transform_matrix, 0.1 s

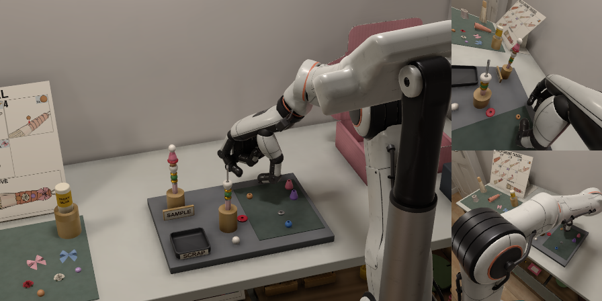R 639 -136 67, -4 8 -100, 92 40 -1, 22, tips 23 36 155, 24 97 157, 9 62 105, -14 57 94, -30 56 84. Camera -509 717 1016, 70 -48 -52, -58 -82 -3
matrix: -0.400 0.915 -0.044 0.639 0.912 0.403 0.078 -0.136 0.089 -0.009 -0.996 0.067; gripper: 0.022; thumb: 0.023 0.036 0.155; index: 0.024 0.097 0.157; middle: 0.009 0.062 0.105; ring: -0.014 0.057 0.094; little: -0.030 0.056 0.084

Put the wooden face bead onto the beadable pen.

matrix: -0.400 0.915 -0.044 0.639 0.912 0.403 0.079 -0.134 0.090 -0.009 -0.996 0.054; gripper: 0.006; thumb: 0.024 0.047 0.155; index: 0.025 0.085 0.157; ring: -0.014 0.057 0.093
